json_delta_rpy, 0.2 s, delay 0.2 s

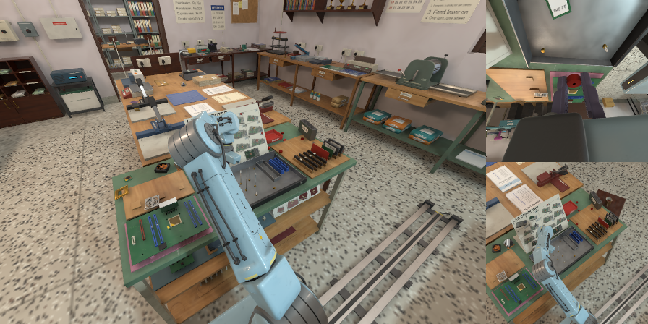R 602 -116 137, -9 23 -97, -94 -34 1, 19. Base. Camera 14 139 666, 67 -41 -62, -52 -85 0

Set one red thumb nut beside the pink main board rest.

{"arm": {"position": {"x": 11.9, "y": 36.0, "z": -24.3}, "grip": 0.00}}
